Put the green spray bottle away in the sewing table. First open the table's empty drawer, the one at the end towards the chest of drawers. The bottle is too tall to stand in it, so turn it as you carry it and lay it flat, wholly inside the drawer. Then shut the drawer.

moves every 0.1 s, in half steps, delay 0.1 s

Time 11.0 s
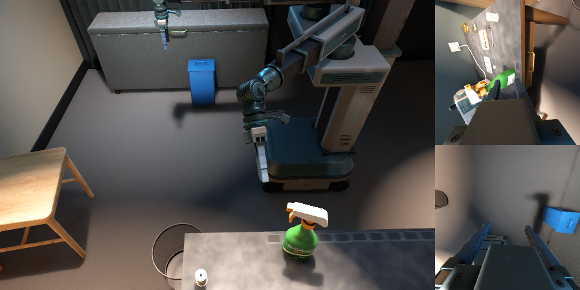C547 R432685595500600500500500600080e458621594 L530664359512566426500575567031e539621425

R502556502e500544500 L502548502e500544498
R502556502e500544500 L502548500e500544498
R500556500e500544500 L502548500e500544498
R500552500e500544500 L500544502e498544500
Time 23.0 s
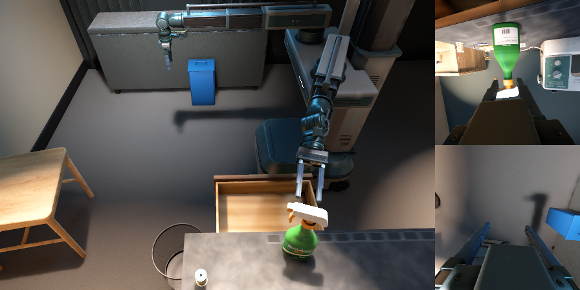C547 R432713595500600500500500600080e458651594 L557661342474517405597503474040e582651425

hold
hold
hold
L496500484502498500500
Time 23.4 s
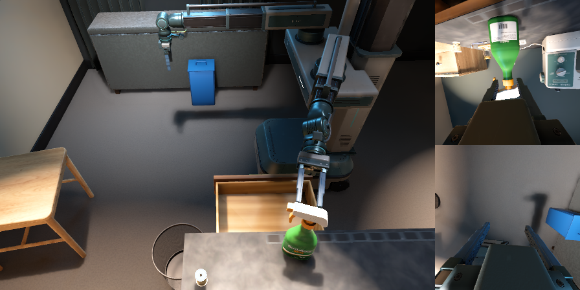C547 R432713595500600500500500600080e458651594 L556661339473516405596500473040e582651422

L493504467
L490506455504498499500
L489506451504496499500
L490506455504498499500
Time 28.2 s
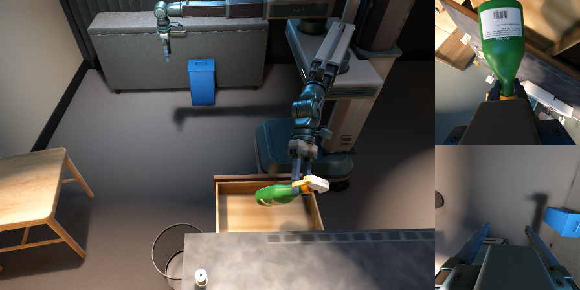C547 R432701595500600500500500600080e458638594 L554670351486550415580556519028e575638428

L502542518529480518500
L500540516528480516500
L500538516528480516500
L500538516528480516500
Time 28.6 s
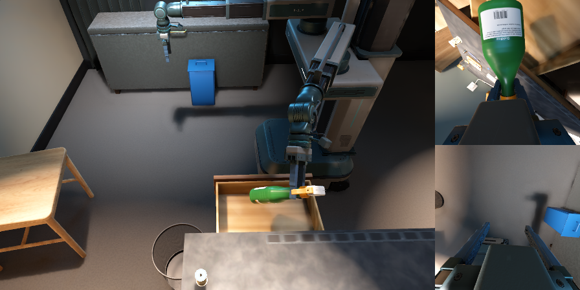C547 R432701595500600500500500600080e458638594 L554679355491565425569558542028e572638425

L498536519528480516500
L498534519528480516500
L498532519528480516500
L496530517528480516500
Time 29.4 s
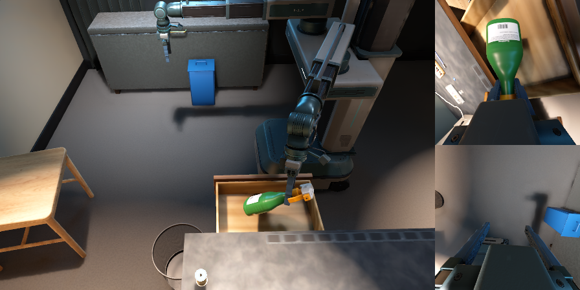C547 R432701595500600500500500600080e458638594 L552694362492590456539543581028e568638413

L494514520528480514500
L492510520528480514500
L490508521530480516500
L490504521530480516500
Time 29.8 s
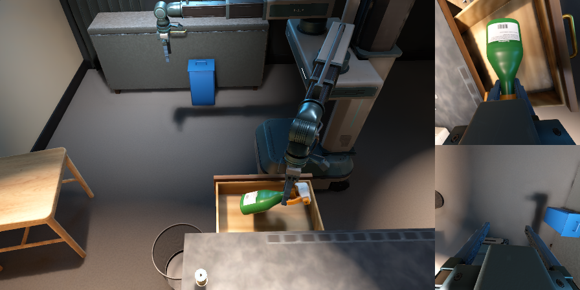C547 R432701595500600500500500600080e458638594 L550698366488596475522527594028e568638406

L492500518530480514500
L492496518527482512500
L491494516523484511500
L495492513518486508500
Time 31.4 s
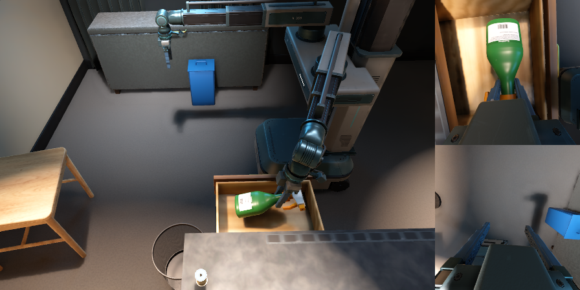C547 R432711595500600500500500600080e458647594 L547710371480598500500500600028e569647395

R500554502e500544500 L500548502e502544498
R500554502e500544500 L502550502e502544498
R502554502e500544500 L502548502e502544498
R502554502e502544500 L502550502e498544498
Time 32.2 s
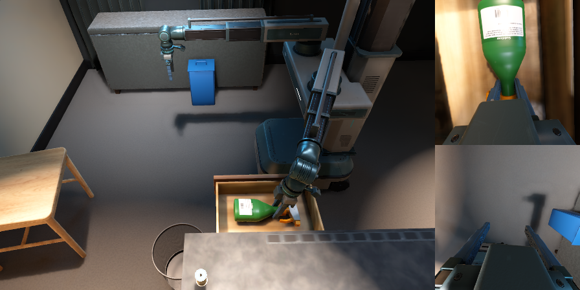C547 R432730595500600500500500600080e458667594 L547729371477597500500500600028e570667394

R502496502
hold
hold
L500498500500500500513
hold
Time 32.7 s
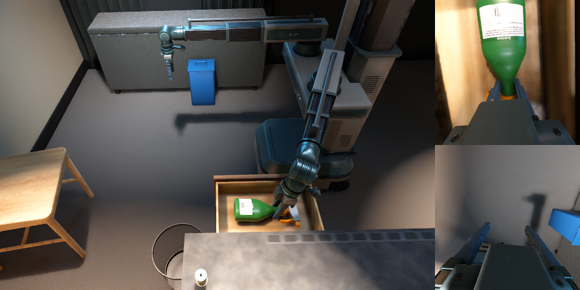C547 R432730595500600500500500600080e458667594 L547729371478598501500500600027e570667394

hold
hold
L502496502498500500500
L502494502495500505500
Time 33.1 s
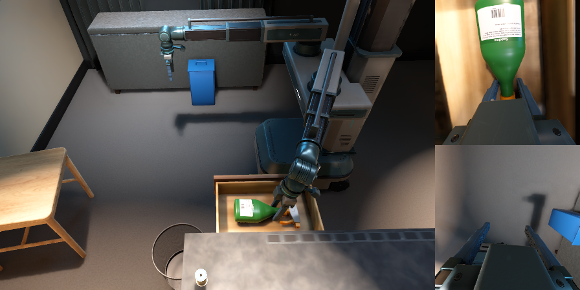C547 R432730595500600500500500600080e458667594 L547729371478598501500500600040e569667394

L502492502490500510500
L504486501485502516500
L507480503480502521500
L511474504475502524500
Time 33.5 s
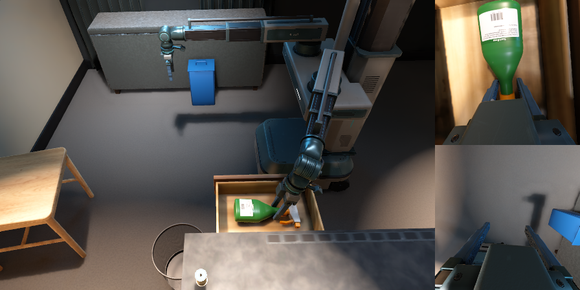C547 R432730595500600500500500600080e458667594 L547727371470595493501508600040e573667398

L514466507473504527500
L504460516474504529500
L489454523474502530460
L462448531476500532500
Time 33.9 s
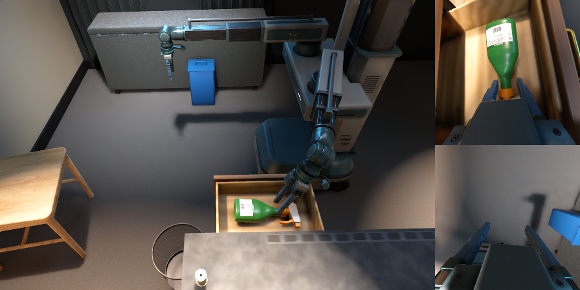C547 R433730595500600500500500600080e458667594 L548720373451584476500527596040e585667411

L440444534481498533500
L423442540483498533500
L414440546485498532500
L415446558488500527500
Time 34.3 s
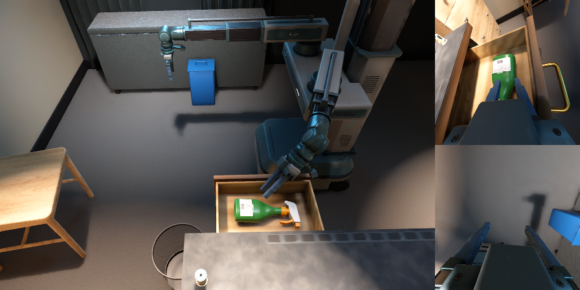C547 R432730595500600500500500600080e458667594 L534709381434566465490539591023e585667425

L422460571492502520500
L430482581498504509500
L438504588502504498500
L455528584506504482500
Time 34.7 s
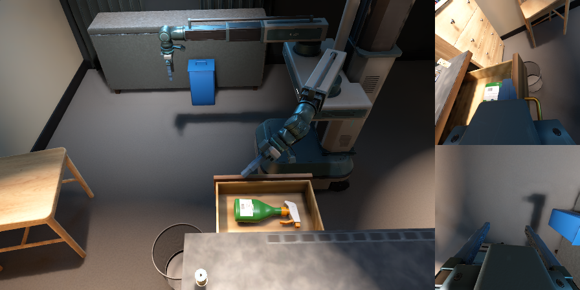C547 R432730595500600500500500600080e458667594 L517703397427557463487542590000e577667440

L476548575510502471500
L499554560511498467500
L517552547510496463500
L531548538508494463500
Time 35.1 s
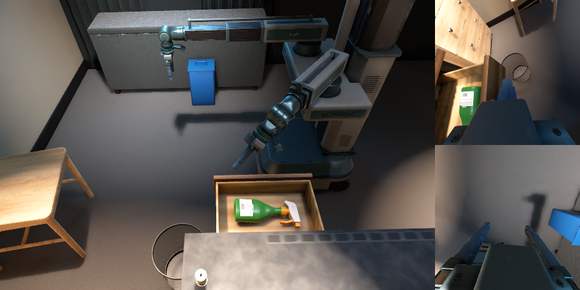C547 R432730595500600500500500600080e458667594 L513714412441574467496538592000e567667451

L540542532506492464500
L551536525506490462500
L556530520504490462500
L559524509504490462500
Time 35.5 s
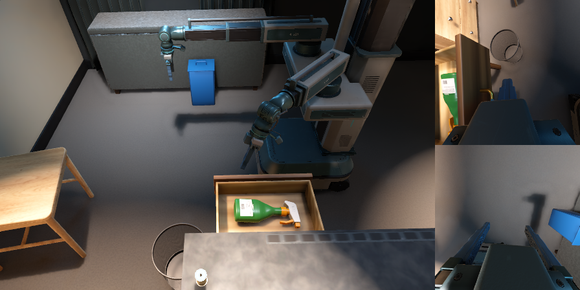C547 R432730595500600500500500600080e458667594 L522723418466588468500534594000e562667456

L562518500502488465500
L560510486503488467500
L555504471501490469500
L535500455501492479500
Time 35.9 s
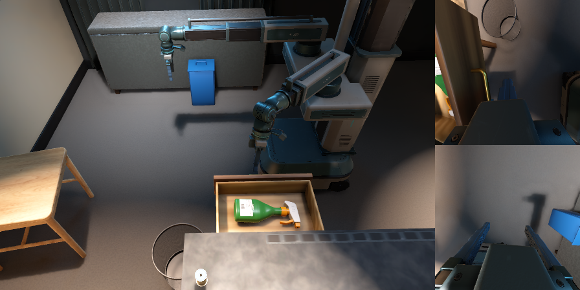C547 R432730595500600500500500600080e458667594 L535726417492594468501533595000e559667455

L515498447
L505498439500500498500
L501496434
L500496418
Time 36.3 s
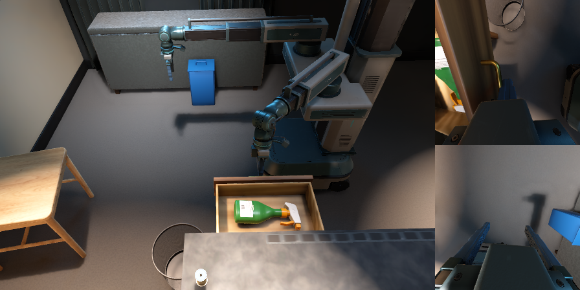C547 R432730595500600500500500600080e458667594 L538727405499595468501532595000e556667445

L499496406
L500496400
L499496398
L497496398
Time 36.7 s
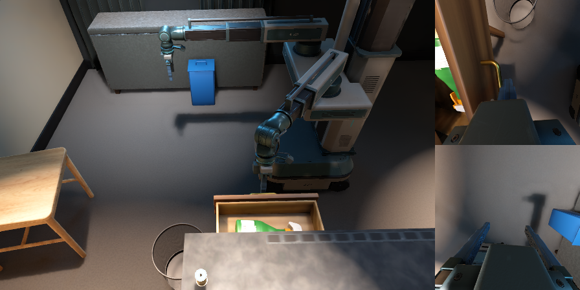C547 R432730595500600500500500600080e458667594 L538727385499595468500532595000e554667428

L497496398
L498496400
L498496400
L497496406
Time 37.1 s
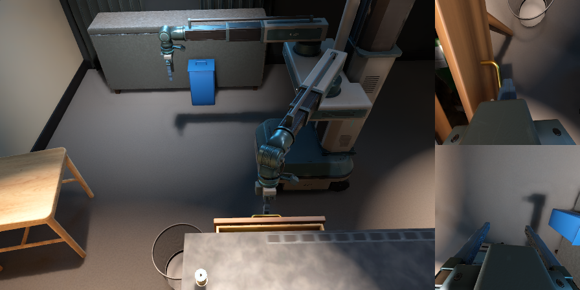C547 R432730595500600500500500600080e458667594 L538727363499595468500532595000e552667408

L497496415
L496496437
L497496458
L498496480
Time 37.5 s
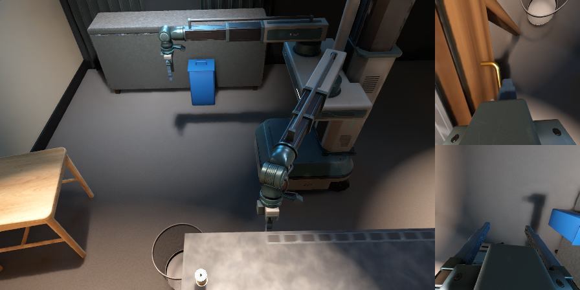C547 R432730595500600500500500600080e458667594 L538727347499595468500532595000e550667391

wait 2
L500496502
hold
L500496500500500500500
L502496498
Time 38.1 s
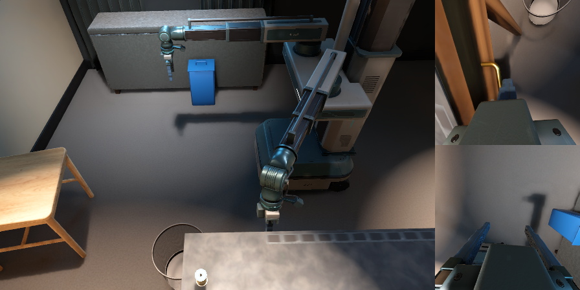C547 R432730595500600500500500600080e458667594 L538727345499595468501532595000e550667388

L501496496
hold
L501496496
hold
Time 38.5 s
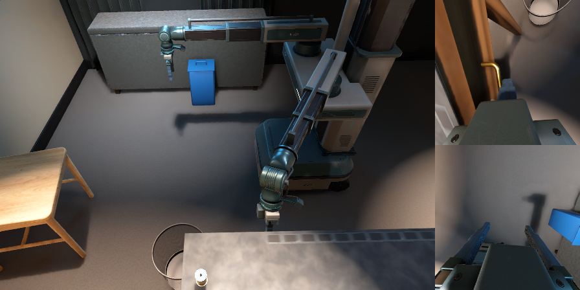C547 R432730595500600500500500600080e458667594 L538727345500595468500532595000e550667388

L501496496
hold
L501496496
L500496500
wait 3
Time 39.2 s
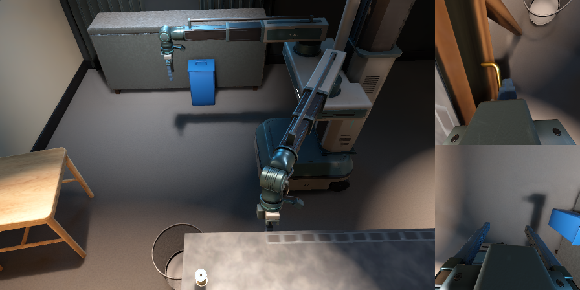C547 R432730595500600500500500600080e458667594 L538727344500595468500532595000e550667387

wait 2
L502496518
L501496539500500500540
L502496563500500500540
L501496578500500500540
L503496585500500500540
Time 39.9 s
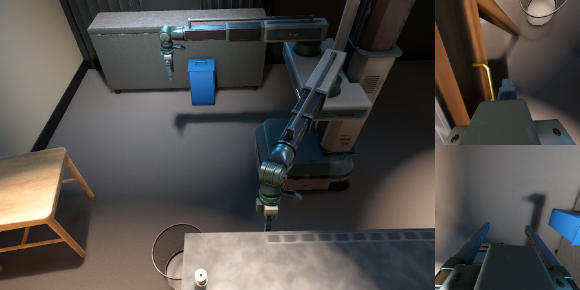C547 R432730595500600500500500600080e458667594 L538727352500595468500532595000e550667394

L504496581500500500540
L502496563500500500540
L501496541500500500540
L501498520500500500540
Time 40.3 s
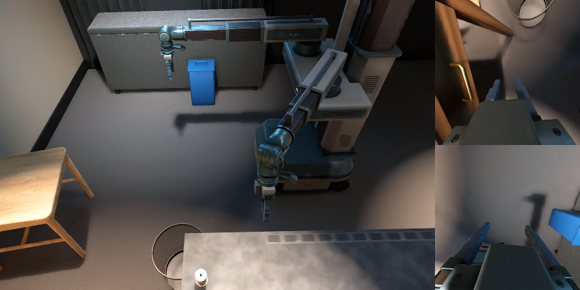C547 R432730595500600500500500600080e458667594 L538727368500595468500532595039e552667410

hold
hold
hold
hold
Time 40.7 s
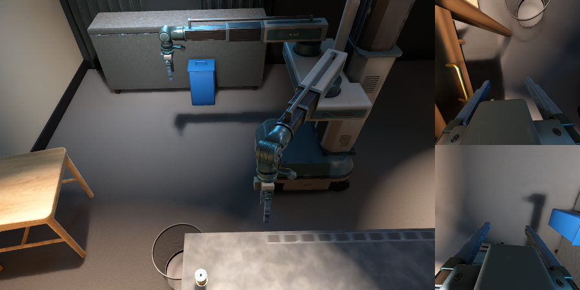C547 R432730595500600500500500600080e458667594 L538727371500595468500532595079e552667412

hold
hold
hold
hold
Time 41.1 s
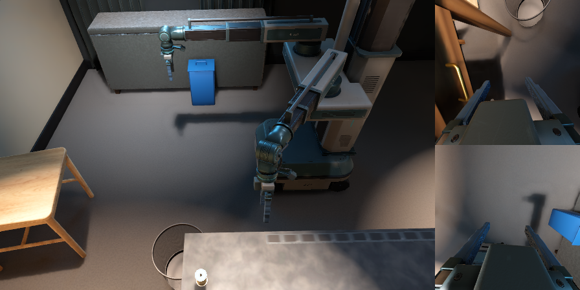C547 R432730595500600500500500600080e458667594 L538727371500595468500532595079e552667412

hold
hold
hold
hold
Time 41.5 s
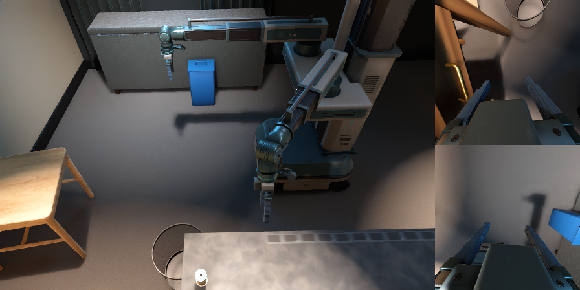C547 R432730595500600500500500600080e458667594 L538727371500595468500532595079e552667412

done
